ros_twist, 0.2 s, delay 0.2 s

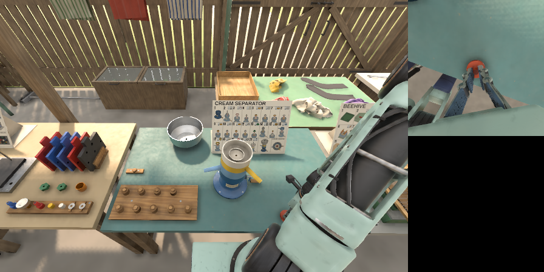R 246 -224 25, 0 0 -100, 62 -79 0, 15. Base. Camera 0 135 766, 69 0 -73, 0 -100 0

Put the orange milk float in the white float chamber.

twist: {linear: {x: 0.000, y: 0.000, z: 0.031}, angular: {x: 0.00, y: 0.00, z: 0.00}}
gripper: {position: 0.000}
cmd_vel: {linear: {x: 0.000, y: 0.000}, angular: {z: 0.00}}
